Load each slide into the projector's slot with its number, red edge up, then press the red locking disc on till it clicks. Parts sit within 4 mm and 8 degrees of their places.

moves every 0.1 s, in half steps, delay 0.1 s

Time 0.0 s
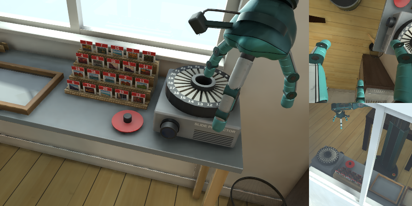C539 R545562331500600500555500583148t500416653i573542653m427542653e495484327

hold
R500494500
R500482500e500482500
R500470500e500470500
R500468500e498470498
R498482500e500484498
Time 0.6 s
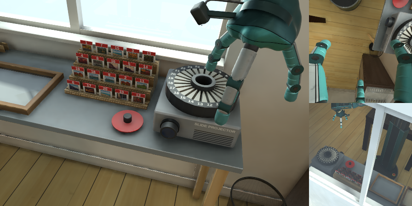C539 R545558331500600500555500583148t500416653i573542653m427542653e495481327

hold
hold
hold
hold
hold
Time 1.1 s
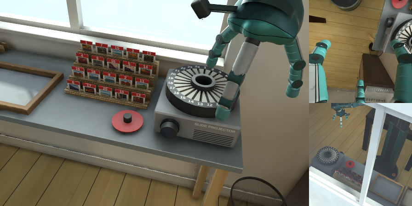C539 R545556331500600500555500583148t500416653i573542653m427542653e494479327

R498502504500498500500
R498514522500494498500
R492534551502486496500
R482554582504476494500
R470570607506468494500e460578555
R455580622505464492500e442610557
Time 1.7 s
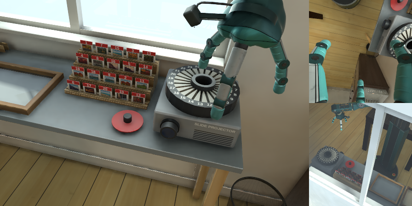C539 R543563341502600501547498588148t500416653i573542653m427542653e492484333

R439586625505460492500e428614556
R431580618507460491500e425598548
R424574602508462493500
R428560584508468493500
R439546561506476496500
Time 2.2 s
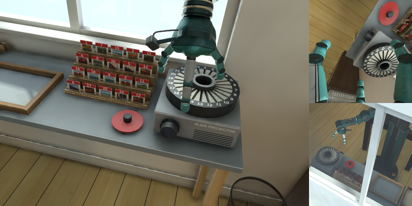C539 R528583371507599508514491599148t500416653i573542653m427542653e474510346

R457530537504484496500
R479516518502490498500
R494506504502496500500
hold
hold
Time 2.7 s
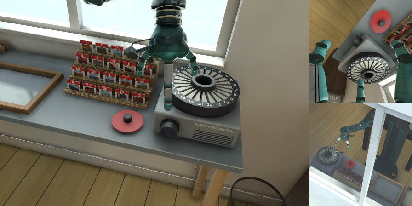C539 R518590380509599512501488599148t500416653i573542653m427542653e465519348

R488500501502496498500
R470500504504490494500
R446502508507482487500
R429502510509476485500
R412504509511470485500
